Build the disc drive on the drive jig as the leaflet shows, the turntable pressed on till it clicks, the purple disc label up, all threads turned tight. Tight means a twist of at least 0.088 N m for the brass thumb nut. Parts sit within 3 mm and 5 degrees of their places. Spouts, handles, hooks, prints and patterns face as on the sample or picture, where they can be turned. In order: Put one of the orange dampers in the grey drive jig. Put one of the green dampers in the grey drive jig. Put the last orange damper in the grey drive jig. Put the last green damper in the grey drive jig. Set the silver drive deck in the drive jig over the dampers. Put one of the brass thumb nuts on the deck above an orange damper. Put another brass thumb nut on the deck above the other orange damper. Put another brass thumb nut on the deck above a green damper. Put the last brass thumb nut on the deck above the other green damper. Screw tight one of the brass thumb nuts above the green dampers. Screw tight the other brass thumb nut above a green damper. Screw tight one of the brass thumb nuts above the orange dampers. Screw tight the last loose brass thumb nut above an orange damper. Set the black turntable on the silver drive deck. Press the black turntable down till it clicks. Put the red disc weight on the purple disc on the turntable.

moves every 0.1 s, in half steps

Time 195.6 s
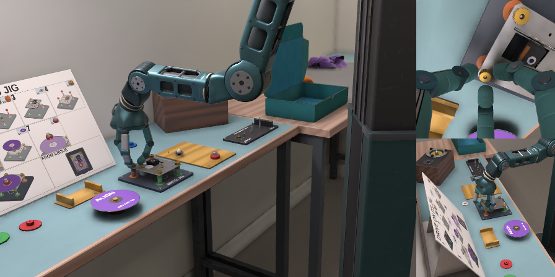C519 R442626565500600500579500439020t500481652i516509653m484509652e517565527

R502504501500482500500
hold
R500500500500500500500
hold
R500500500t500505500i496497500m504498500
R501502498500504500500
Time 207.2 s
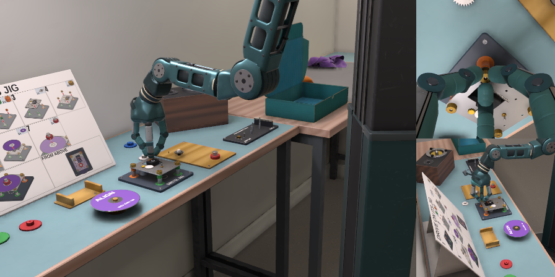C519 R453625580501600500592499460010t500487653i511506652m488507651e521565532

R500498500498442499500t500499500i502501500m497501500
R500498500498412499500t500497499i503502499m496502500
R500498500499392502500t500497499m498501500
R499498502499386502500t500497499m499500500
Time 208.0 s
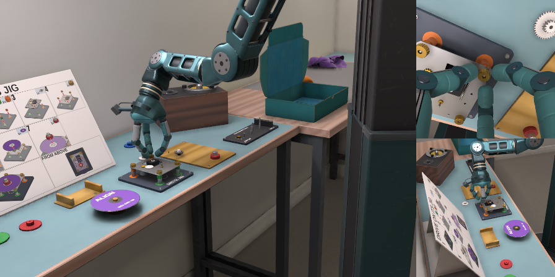C519 R453625580501600500558500581019t500481652i515509652m484509652e509557548

R498498499500386500500
R498498499498386499500m499500500
R498500499498384499500
R498500499498386499500
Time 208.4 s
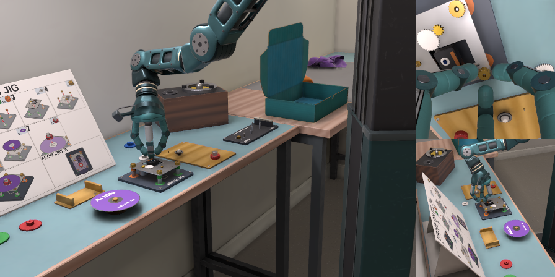C519 R453625580501600500482500598020t500481652i516509652m484509652e496546556

R498500499500386500500
R499498497499386502500
R502500496498384499500
R501500498498384499500
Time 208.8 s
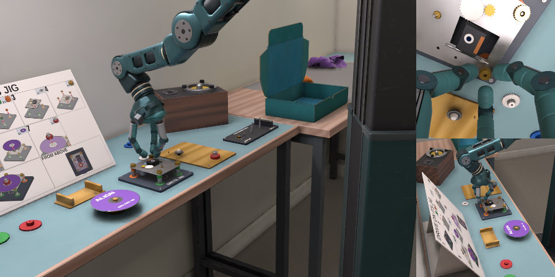C519 R453625580500600499416501555020t500481652i516509652m484509652e487540555

R500498500500386500500
R501500498500386500500
R501500498500386500500
R501500498500386500500
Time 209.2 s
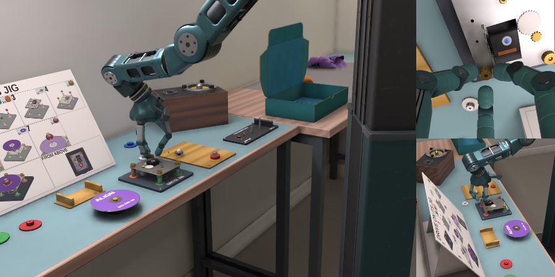C519 R453625580500600499403500477020t500481652i516509652m484509652e490548545

R501500498500386500500
R503502499500384500500
R502500501500384500500
R503500499499386502500
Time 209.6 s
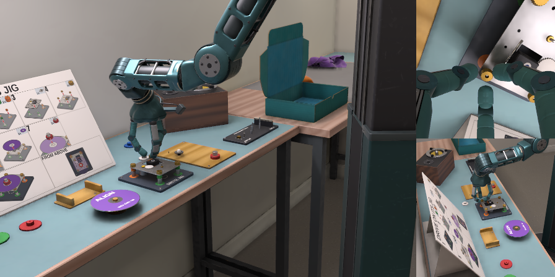C519 R453625580501600499450500414020t500481652i516509652m484509652e502558536

R501500498499386502500
R503502499499386502500
R502500501499386502500
R502500501499388502500
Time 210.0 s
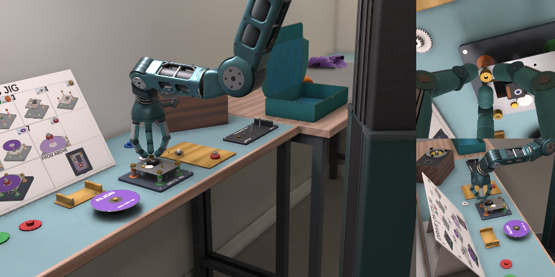C519 R453625579501600498527498404020t500481652i516509652m484509652e515564531

R499502502502408501500
R499504502502434501500
R499504502502462501500
hold
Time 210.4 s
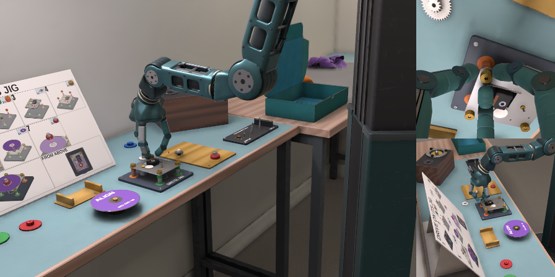C519 R453626580501600500570499428020t500481652i516509652m484509652e520565531

hold
hold
hold
hold
R501500498500502500500t500505500i496498500m504498500
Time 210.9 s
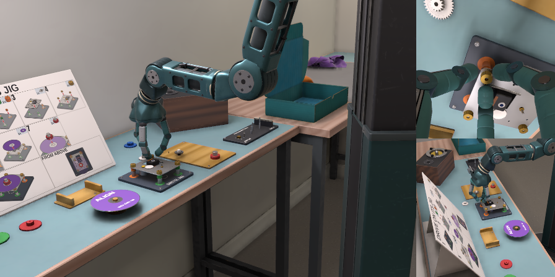C519 R453626580501600500571499429020t500481652i516509652m484509652e520565531

R501502498500508500500
R500502500500518500500t500505500i496498500m504498500
R502502501500532500500t500505500i496498500m504497500
R502504501498562499500t500505500i496498500m505497500
